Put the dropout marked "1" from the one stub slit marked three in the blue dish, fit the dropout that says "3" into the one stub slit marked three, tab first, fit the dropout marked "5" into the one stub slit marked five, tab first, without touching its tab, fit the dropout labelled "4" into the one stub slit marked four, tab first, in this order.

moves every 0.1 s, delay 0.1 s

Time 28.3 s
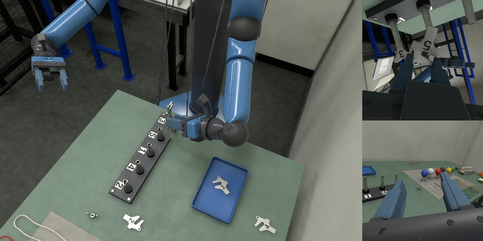C554 R405663397540494409414463465057e438628492 L493686384424541550435459436031e549632428

L488484498522480507500
L487483497522481507500
L487483497522481507500
L487485497522482507500
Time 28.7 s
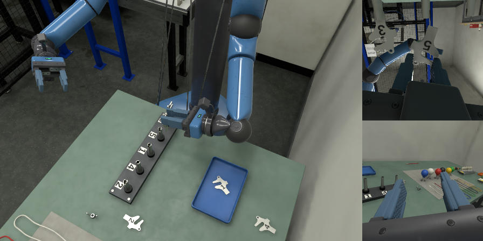C554 R405663397540494409414463465057e438628492 L488679383408518535462481409031e550633434

L490494497519485506500
L494503497515488505500
L497509499510493503500
L499510500
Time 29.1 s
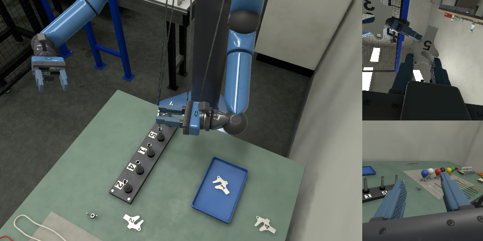C554 R405662397540494409414463465057e438628492 L483676381401502515485507401031e551634441

L500506500
L500502500500500500500
hold
hold
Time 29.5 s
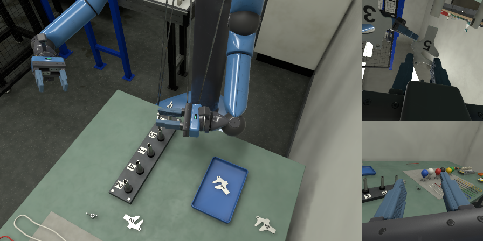C554 R405663397540494409414463465057e438628492 L483679381401501513487510401031e550634439

hold
L501501501
L502504502
L502505502
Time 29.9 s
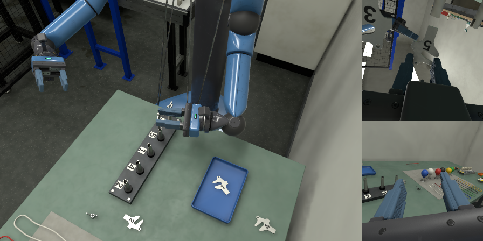C554 R405663397540494409414463465057e438628492 L483679381401501513487510401031e550634439

L501504502
L500504501
L500503500
L500502500
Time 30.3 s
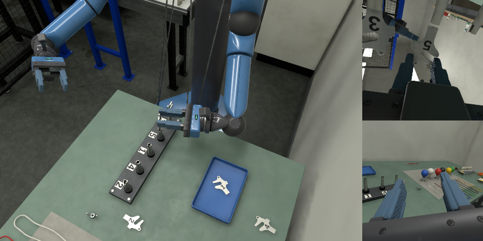C554 R405663397540494409414463465057e438628492 L483681382401500513487510401031e550634439

L500502500
L499501500
L499501500
L499501500
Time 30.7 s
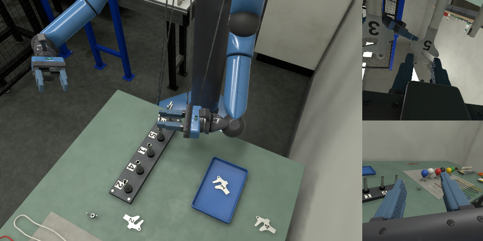C554 R405663397540494409414463465057e438628492 L483682382401501513487510401031e550634438

L499502500
L500502500
L500503500
L500504500
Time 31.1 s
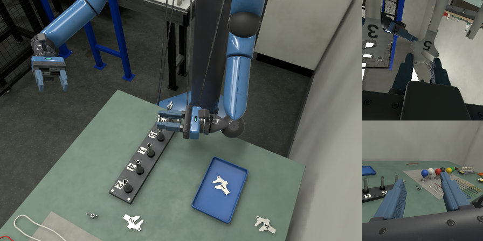C554 R405663397540494409414463465057e438628492 L483683382401501513487510401031e550634437

L501504501
L501503501
L500503500
hold
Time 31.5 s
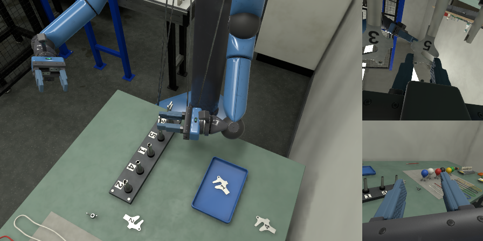C554 R405663397540494409414463465057e438628492 L483685382401500513487510401031e550634436

L500502500
hold
hold
L500501499
L500500499500499499526
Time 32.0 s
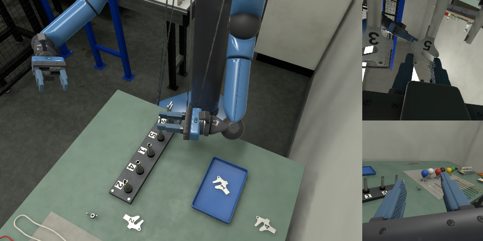C554 R405662397540494409414463465057e438628492 L483685382401500513487510401031e550633435

hold
L500500499499500500500
hold
hold
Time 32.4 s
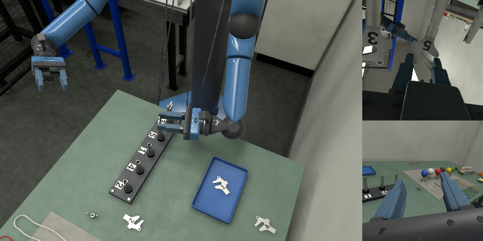C554 R405662397540494409414463465057e438628492 L483685382401500513487510401031e550634435

hold
hold
hold
hold
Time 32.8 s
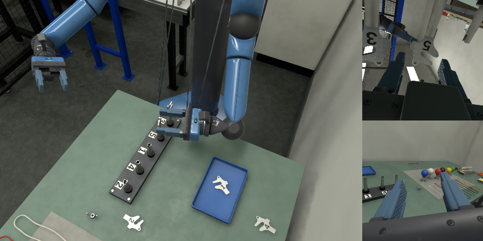C554 R405663397540494409414463465057e438628492 L483685382401500513487510401057e550633435

hold
L505498499
L512496496500501499500
L521496488497502494500
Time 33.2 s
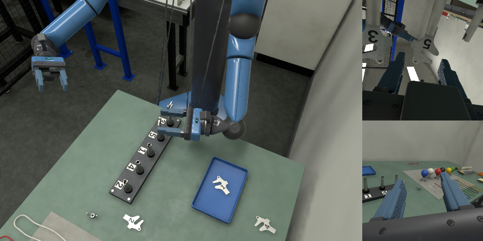C554 R405663397540494409414463465057e438628492 L485684381401500513487510401057e550633435

L529496478494504489500
L533499467492506482500
L534502459490507477500
L536502456490508475500
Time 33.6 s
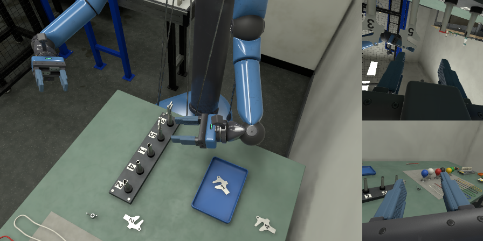C554 R405662397540494409414463465057e438628492 L497684370404522518482503402057e552633431

L539500457490507474500
L541497459490507474500
L542495461490507474500
L543495460490507474500
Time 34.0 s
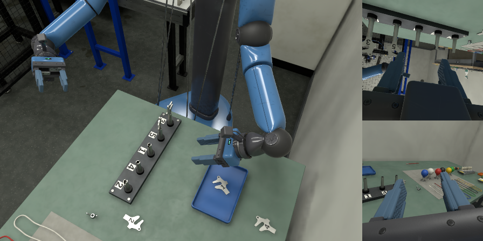C554 R405663397540494409414463465057e438628492 L515683351422559522471497404057e554630418

L543495459490507474500
L543494458489506473500
L543493458489506473500
L543491458490506473500
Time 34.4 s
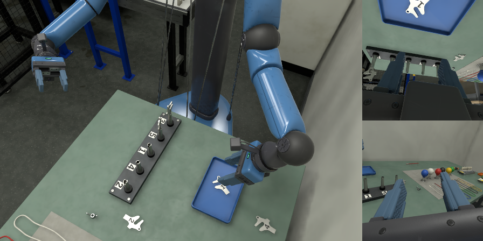C554 R405663397540494409414463465057e438628492 L534681333453587515461495408057e555624405

L543490460490506473500
L538490465491505476500
L531491471492505480500
L521494480494504486500
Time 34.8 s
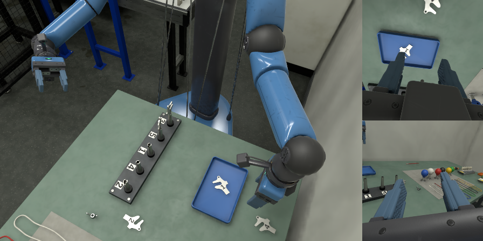C554 R405663397540494409414463465057e438628492 L551677317488599505452499412057e554618395

L513496488497502491500
L507498494498501495500
L502499498
hold
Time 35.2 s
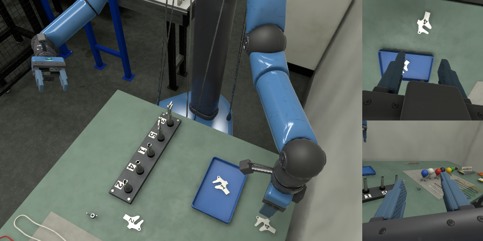C554 R405663397540494409414463465057e438628492 L556676312500600500450500414057e553616392

hold
R500500500
R500503500e500504500 L500503500e500503499
R500509500e500510500 L500510500e500509499
R500516500e500517500 L500516500e500516500
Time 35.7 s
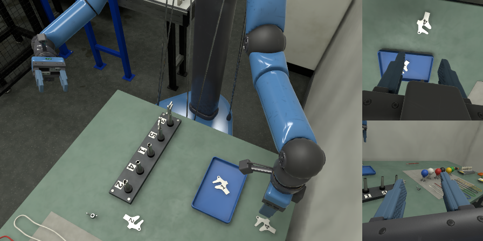C554 R405663397540494409414462465057e438628492 L556676312500600500450500414057e553617392

R500522500e499520499 L500521500e500520500
R500526500e497520498 L500526500e500521500
R500525500e497519498 L500525500e500520500
R500522501e499520499 L500521500e500520500
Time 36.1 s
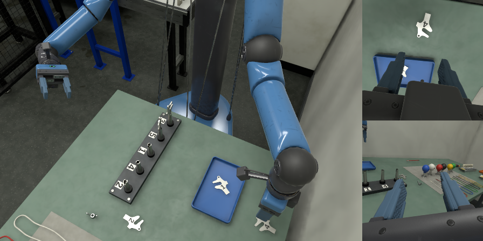C554 R405673397540494409414463465057e438636491 L556686312500600500450500414057e553625392

R500519501e500520501 L500519500e500520500
R500519500e501520500 L500519501e500520500
R500519500e500520500 L500519501e500520500
R500519500e501520500 L500519500e500520500
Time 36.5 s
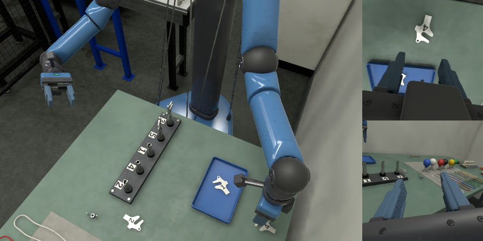C554 R405682397540494409414463465057e437645491 L556695312500600500450500414057e553634392

R500520500e501520500 L500519500e500520499
R500520500e501521501 L500519500e500520500
R500519500e501521501 L500520500e500520500
R500518501e501521501 L500519500e500520500
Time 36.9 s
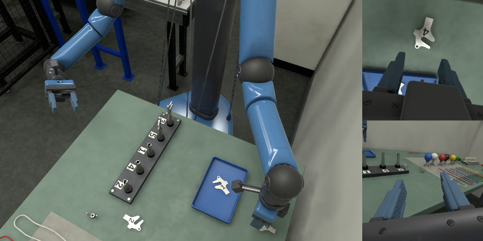C554 R405691397540494409414463465057e437654491 L556704312500600500450500414057e553643392

R500515501e503522502 L500514500e500520500
R500509500e504516503 L500508500e500515500
hold
hold
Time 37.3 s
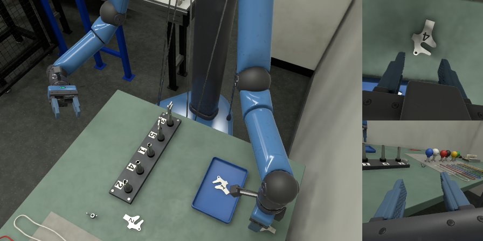C554 R405697397540494409414463465057e438663492 L556710312500600500450500414057e553651392

hold
hold
hold
L502505501
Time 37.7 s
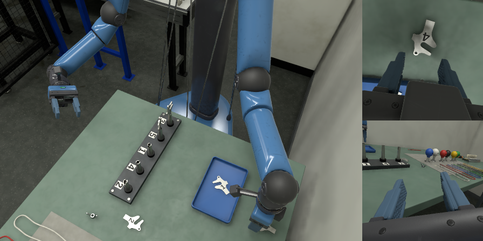C554 R405697397540494409414463465057e438663492 L556710312500600500450500414057e553651392

L503511502
L502513501
L501511500
L501508500
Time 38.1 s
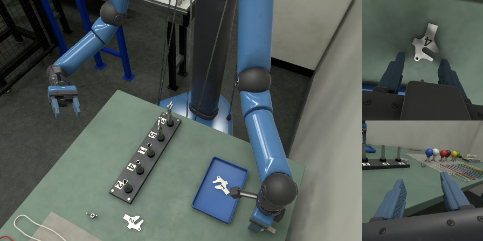C554 R405697397540494409414463465057e438663492 L557715312500600500450500414057e553651392

L500506500
L500503500
L500501500
hold
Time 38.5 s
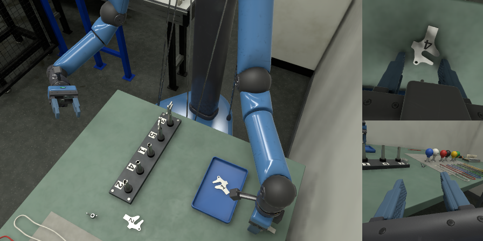C554 R405697397540494409414463465057e438663492 L557717312500600500450500414057e554651391

L500500500500500500460
L500500500500500500460
L500500500500500500460
hold
L500500501500500500460
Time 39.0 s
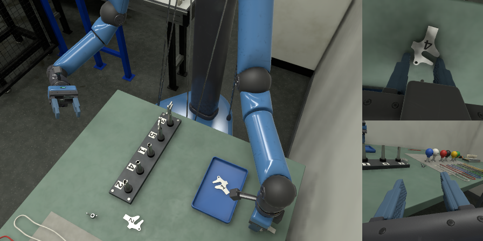C554 R405697397540494409414463465057e438663492 L557717312500600500450500414034e554651391

hold
hold
L500500500
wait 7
L500500499
hold
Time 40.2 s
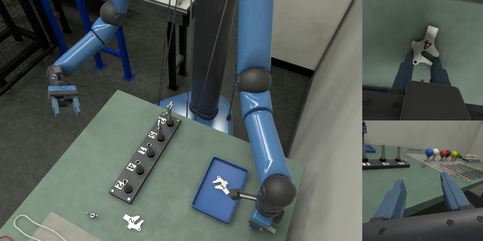C554 R405697397540494409414463465057e438663492 L557717312500600500450500414031e553651392

hold
hold
L500496500501500500500
L498490501501502499500
L493483504503509495500
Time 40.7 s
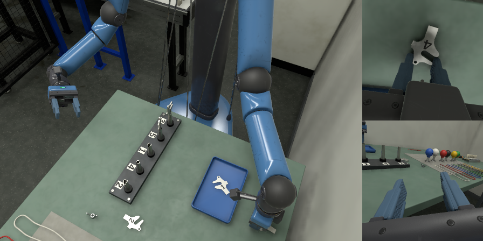C554 R405697397540494409414463465057e438663492 L557716312500600501449501414031e553651391

L488479508507516490500
L483480510510521486500
L479485511511524484500
L478489512512525484500
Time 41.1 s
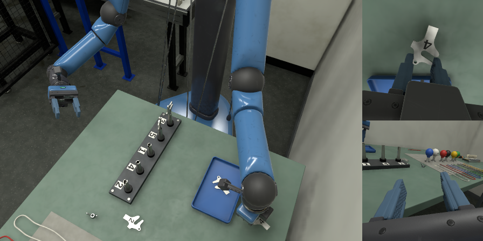C554 R405697397540494409414463465057e438663492 L551708315518598509430519431031e548650390

L478489512513525484500
L477489511513525483500
L475489511512525483500
L474490512512525484500
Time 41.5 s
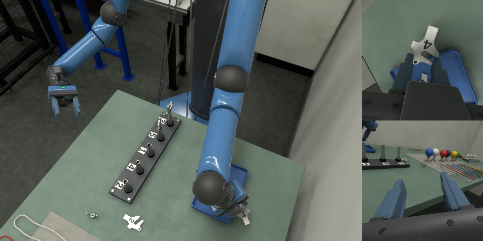C554 R405697397540494409414463465057e438663492 L541703320547587514419549467031e537647389

L474490512512525484500
L475490511512525484500
L474491510511525484500
L474490509511525484500
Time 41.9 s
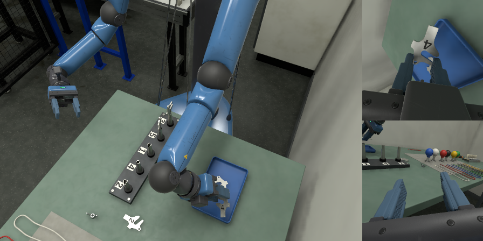C554 R405697397540494409414463465057e438663492 L529699325571571505429570509031e525647392

L474489509512525483500
L473489509512524482500
L472488510512524482500
L471488511513523482500
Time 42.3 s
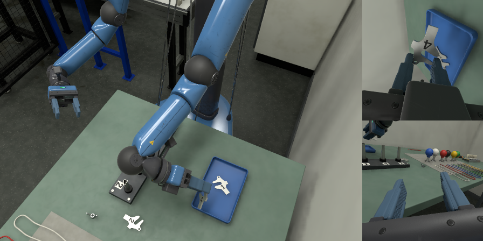C554 R405697397540494409414463465057e438663492 L517694329585550486460580544031e516647399

L470488512513522481500
L469487514513521480500
L468487516513521480500
L467487516514521480500
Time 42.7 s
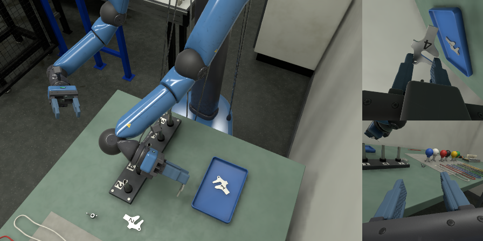C554 R405697397540494409414463465057e438663492 L504689336589529464503574567031e509649407

L466486516514520479500
L464483515514520479500
L463481515515519479500
L462481516514519478500
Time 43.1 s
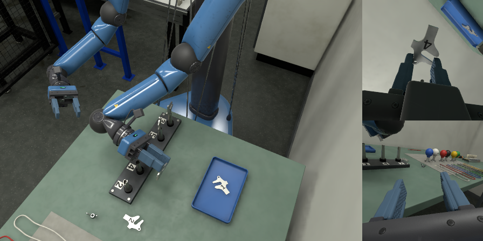C554 R405697397540494409414463465057e438663492 L488682343580512441546551573031e506651417

L462482517513518478500
L467489516511515480500
L474497513509512483500
L485505508505508489500
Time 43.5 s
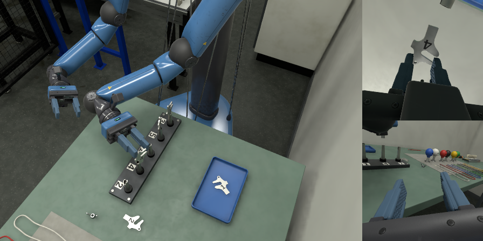C554 R405697397540494409414463465057e438663492 L472676350565502424574519564031e505653425

L494509504502504496500
R501499500 L499507502
L500502500
hold
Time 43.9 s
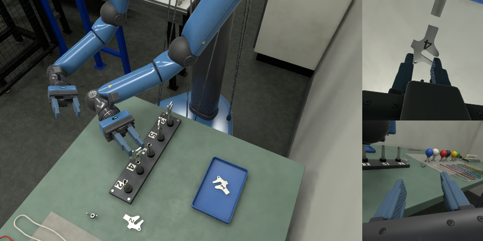C554 R405697397540494409414463465057e438663492 L469679352561500421579511560031e504653427

hold
L500500500
L499502500
L498504500
L498504500501500500500
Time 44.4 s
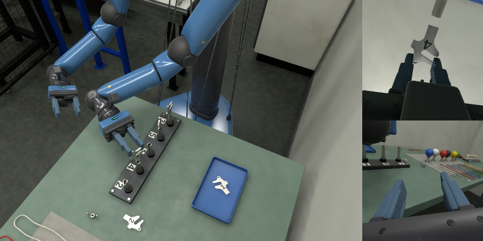C554 R405697397540494409414463465057e439663492 L469679352561500421579511560031e504653427

L499504500
L499504500
L500503500
hold
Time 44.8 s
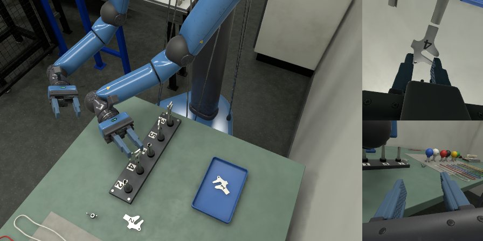C554 R405697397540494409414463465057e439663492 L468681352561501421579511561031e502652426

L501501500
L501502499
hold
L500501500
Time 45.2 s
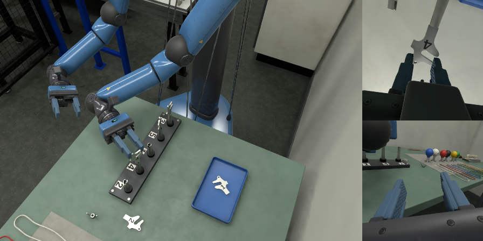C554 R405697397540494409414463465057e439663492 L469682351561501421579511561031e502652426

R500500500 L500502500
L500503500
L500504500
L500504501
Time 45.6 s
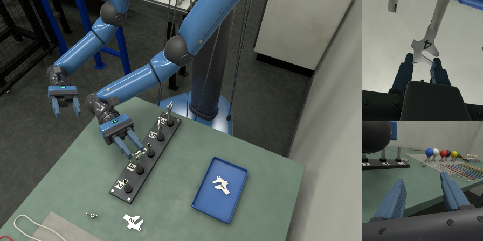C554 R405697397540494409414463465057e439663492 L469683351561501421579511561031e501651426

L500503501
L500503500
L500502500
L500501500
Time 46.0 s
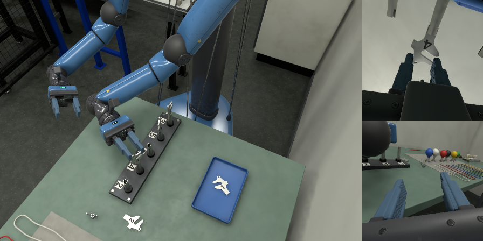C554 R405697397540494409414463465057e438663492 L469685351561500421579511561031e500650425

L500501500
hold
hold
hold
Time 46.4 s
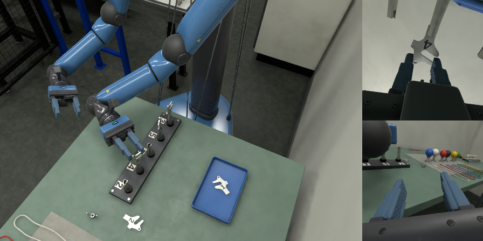C554 R405697397540494409414463465057e439663492 L469685351561500421579511561031e499650425

hold
L500500500500500500526
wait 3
L501500500
hold
hold
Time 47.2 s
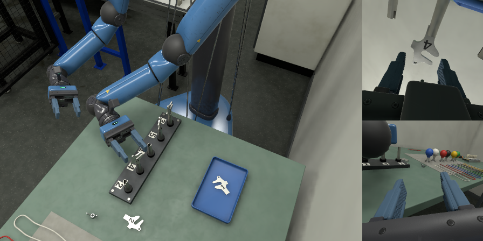C554 R405697397540494409414463465057e439663492 L469685351561500421579511561057e499650425

hold
L496498504
L492494509
L488483514
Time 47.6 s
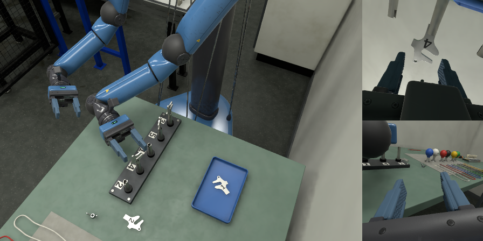C554 R405697397540494409414463465057e439663492 L467684353561500421579511561057e499650425

L486473517500499500500
L487463517
L489457516
L490461515
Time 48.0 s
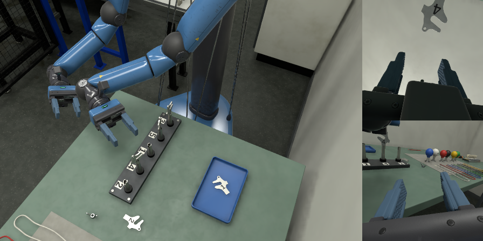C554 R405697397540494409414463465057e438663492 L462671360561501421578511561057e499651429

L490469514
L493477510
L496485506
L499493503
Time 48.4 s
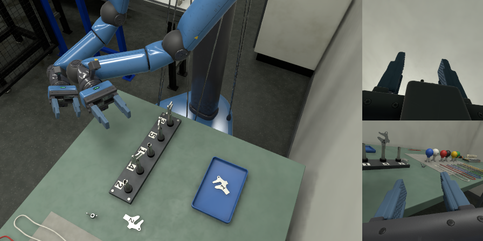C554 R405697397540494409414463465057e438663492 L458659365561501421578511561057e499651432

hold
hold
hold
hold
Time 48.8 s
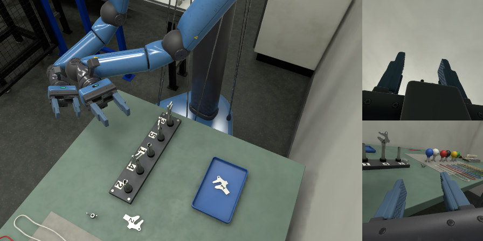C554 R405697397540494409414463465057e438663492 L458658365561500421578511561057e499651432

hold
hold
hold
hold
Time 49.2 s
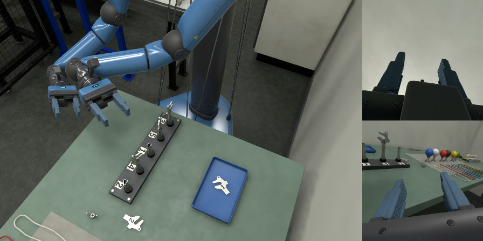C554 R405697397540494409414463465057e439663492 L458658365562500421578511561057e499651432

done
